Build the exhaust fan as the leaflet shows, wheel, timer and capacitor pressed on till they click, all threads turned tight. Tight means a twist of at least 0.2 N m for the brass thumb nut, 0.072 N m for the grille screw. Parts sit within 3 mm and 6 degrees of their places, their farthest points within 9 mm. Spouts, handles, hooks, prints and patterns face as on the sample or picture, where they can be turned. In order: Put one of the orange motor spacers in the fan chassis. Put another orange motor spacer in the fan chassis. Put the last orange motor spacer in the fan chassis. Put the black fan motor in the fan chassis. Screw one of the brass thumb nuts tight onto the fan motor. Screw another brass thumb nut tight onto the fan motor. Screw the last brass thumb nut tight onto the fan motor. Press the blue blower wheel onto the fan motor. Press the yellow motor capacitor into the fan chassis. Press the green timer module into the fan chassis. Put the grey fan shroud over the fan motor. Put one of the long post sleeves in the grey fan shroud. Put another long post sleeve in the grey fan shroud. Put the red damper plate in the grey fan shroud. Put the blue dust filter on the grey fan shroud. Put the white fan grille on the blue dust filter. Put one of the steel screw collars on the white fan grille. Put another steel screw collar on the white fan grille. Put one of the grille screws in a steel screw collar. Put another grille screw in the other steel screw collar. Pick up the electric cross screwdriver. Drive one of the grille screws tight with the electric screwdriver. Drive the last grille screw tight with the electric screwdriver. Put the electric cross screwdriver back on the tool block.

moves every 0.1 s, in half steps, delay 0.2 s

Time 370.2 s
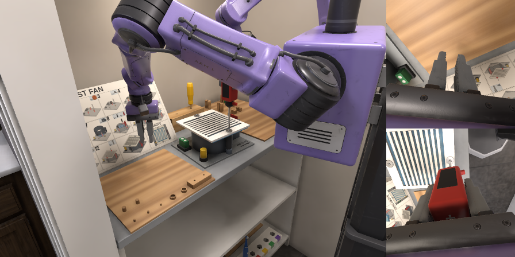C526 R525565457499600499571500429046e596470478 L455601435500600500400500493018e479506366

R500508500
hold
hold
hold
R502510501
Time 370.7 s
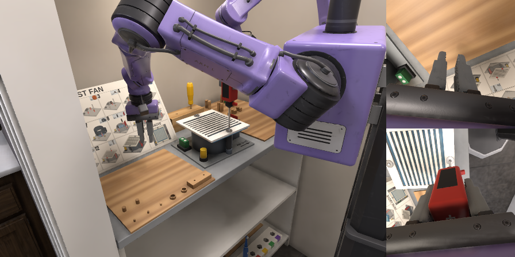C526 R525565457499600499571500429046e596470478 L455601435500600500400500493018e479506366

hold
R502508501
hold
hold
R500508500
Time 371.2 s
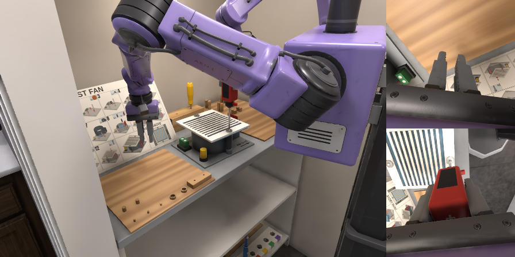C526 R525566457499600499571500429046e596470478 L455601435500600500400500493018e479506366

hold
R501510498
hold
hold
R502508501
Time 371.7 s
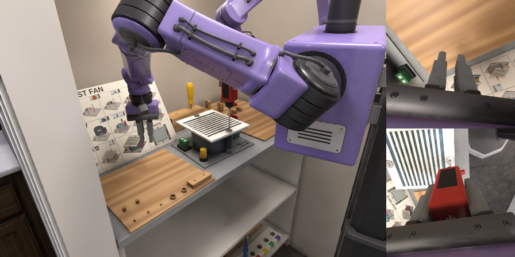C526 R525566457499600499571500429046e596470478 L455601435500600500400500493018e479506366

hold
hold
R502508501
hold
R500510500
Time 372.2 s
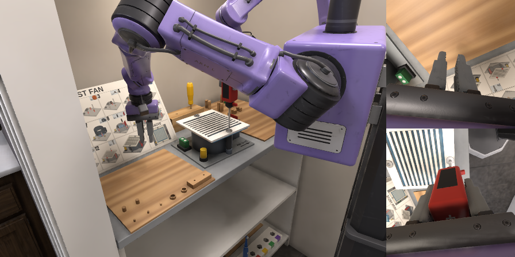C526 R525566457499600499571500429046e596470478 L455601435500600500400500493018e479506366

hold
hold
hold
hold
hold
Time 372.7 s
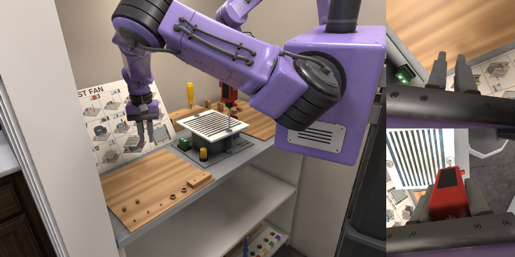C526 R525566457499600499571500429046e595470478 L455601435500600500400500493018e479506366

hold
hold
hold
hold
R503508500
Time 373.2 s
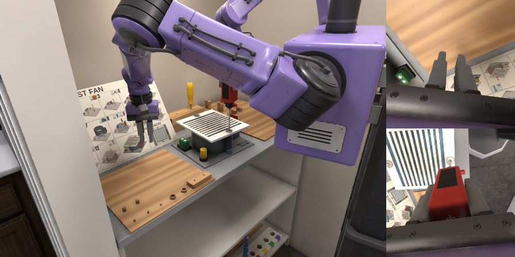C526 R525566457499600499571500429046e595470478 L455601435500600500400500493018e479506366

hold
hold
hold
hold
hold
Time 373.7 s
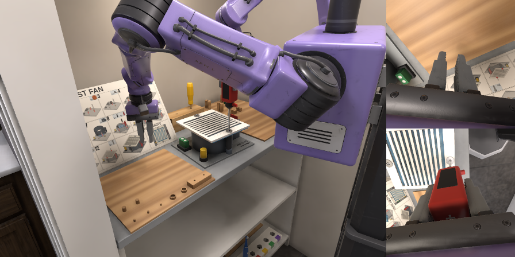C526 R525566457499600499571500430046e595470478 L455601435500600500400500493018e479506366

hold
R503508500500500500500
R503506500500496500500e496506517
R502504501498490499500e495510528
R502502501498484499500e493512537
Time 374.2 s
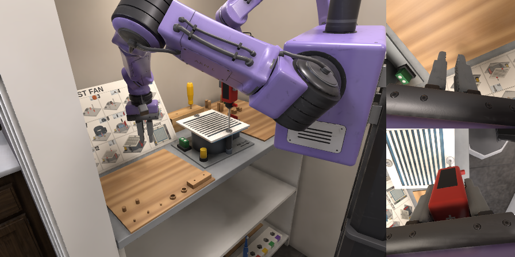C526 R525566457499600499572500430046e595470479 L455601435500600500400500493018e479506366

R502500501498482499500
R502498501498484499500e494514535
R501486498e501514537
R498472503e503518544
R480468525500500500500e492526556
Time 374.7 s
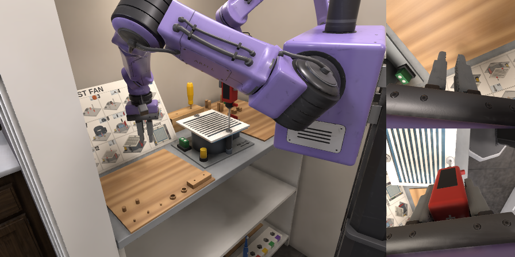C526 R525566457499600499578500437046e595472484 L455601435500600500400500493018e479506366

R457476553500504500500e478536565
R435488581e466540562
R419494600500506500500e458540549
R412496609500506500500
R410496613502506501500
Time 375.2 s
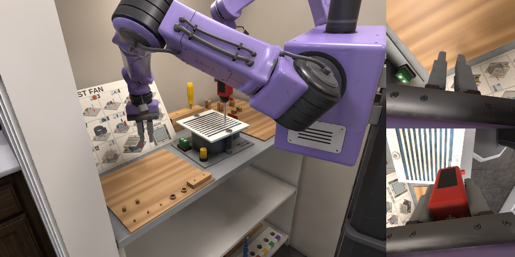C526 R520562463499600498578500438046e592478495 L455601435500600500400500493018e479506365

R410496613502508501500
R410496613
R410496613502506501500
R409496614500506503500
R409496614500506503500
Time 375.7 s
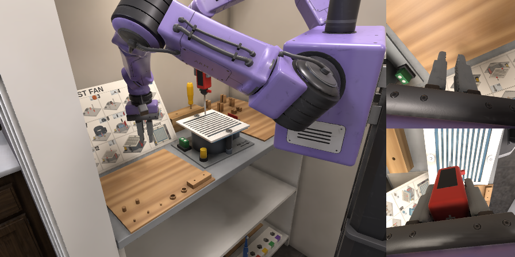C526 R502562485500600498575499434046e582485501 L455601435500600500400500493018e479506365

R408496612500506503500
R410500610502506501500
R413508605502506501500
R427530585502506501500
R446550562500506503500
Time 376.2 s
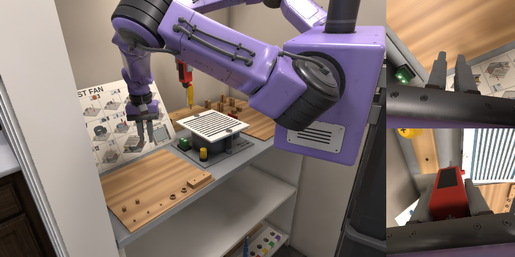C526 R484562508499600498572499431046e568496502 L455601435500600500400500493018e479506365

R467556536
R483546517500504503500
R494528505
hold
hold
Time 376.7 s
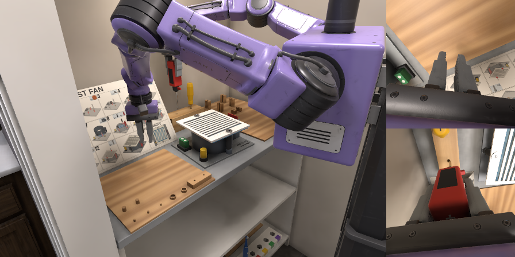C526 R474571521499600498570499428046e556510500 L455602435500600500400500493018e479506365

hold
hold
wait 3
R502496497
hold
R501496498
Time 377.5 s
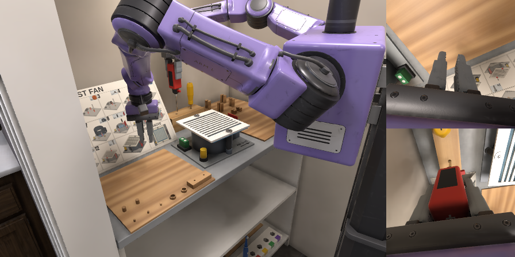C526 R474572521498600498569500428046e555511501 L455602435500600500400500493018e479506365

hold
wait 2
R497506498
R494514498
R494522498
R497528498
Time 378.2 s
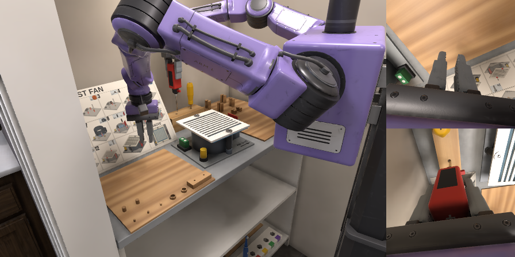C526 R473572521498600498569500428046e555511500 L455602435500600500400500493018e479506365

R498536499
R500542500
R502550501
R501566498
R499578502
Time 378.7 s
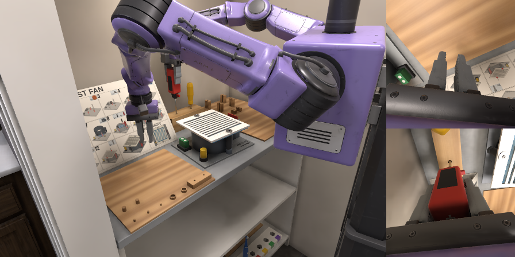C526 R472578520498600498569500428047e554514500 L455601435500600500400500493018e479506366

R495566504
R499534502498500499500
R502518497
R502506497
R501504498
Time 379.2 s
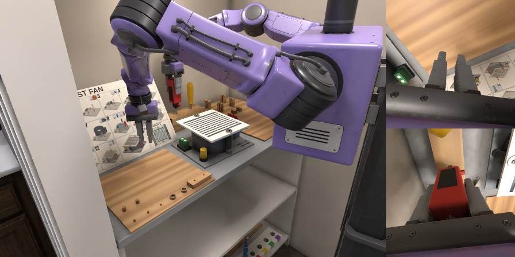C526 R472590521500600497569498428046e553518501 L455602435500600499400500493018e479506366

hold
hold
hold
hold
R501498498502500501513
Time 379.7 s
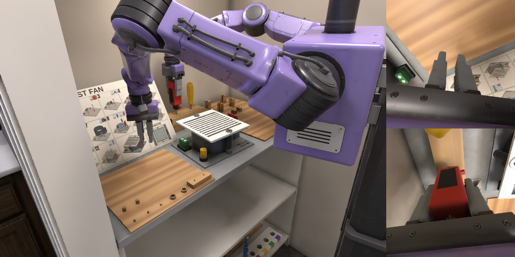C526 R472591521499600498569499428046e553518501 L455602435500600500400500493018e479506365

hold
hold
hold
hold
hold
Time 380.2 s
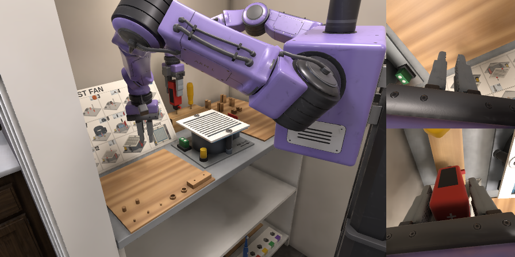C526 R473591520498600499569500428059e553518501 L455601435500600500400500493018e479506365

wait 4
R500500503
hold
hold
R500500500
hold
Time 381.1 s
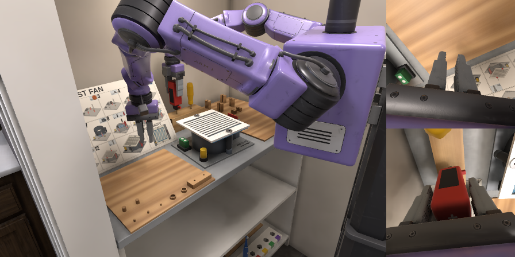C526 R473591521498600499569500428059e553518501 L455601435500600500400500493018e479506366

R501498498
R501486498
R500468500
R500440500
R500414500
R500390497
R505380493
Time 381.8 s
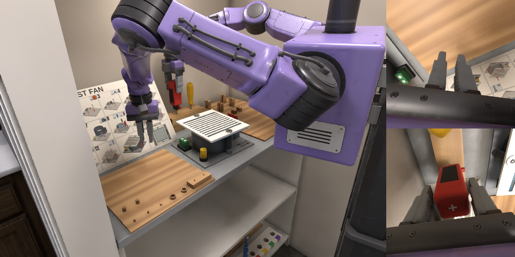C526 R472585521498600499569500428059e554516501 L455602435500600500400500493018e479506365

R526400470e538438502
R555432441
R579462416
R592480406
R591490407
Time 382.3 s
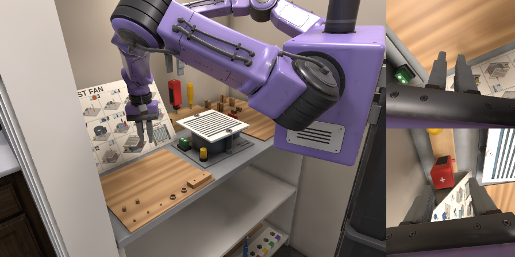C526 R477566515498600499569501428059e559506500 L455602435500600500400500493018e479506366

R579494416
R561498435
R542498454
R526500474
hold
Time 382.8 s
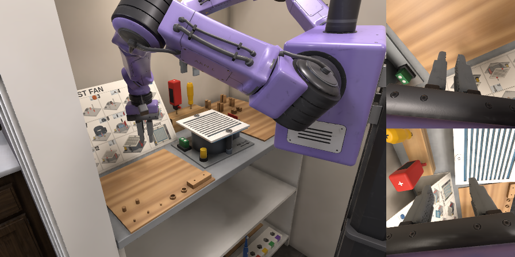C526 R492564499498600499569501428059e574490501 L455601435500600500400500493018e479506366

hold
hold
hold
hold
hold
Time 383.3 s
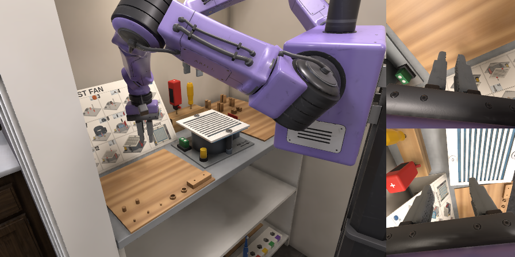C526 R494564497498600499569500428059e577488500 L455601435500600500400500493018e479506366

hold
hold
hold
hold
R501500498
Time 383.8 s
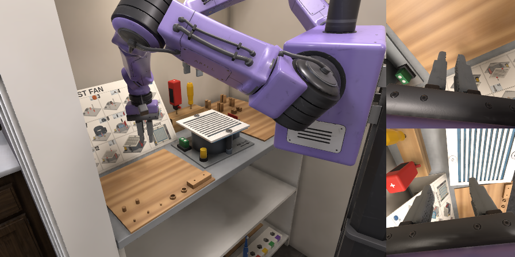C526 R494564497498600499569500428059e577488500 L455601435500600500400500493018e479506366

done
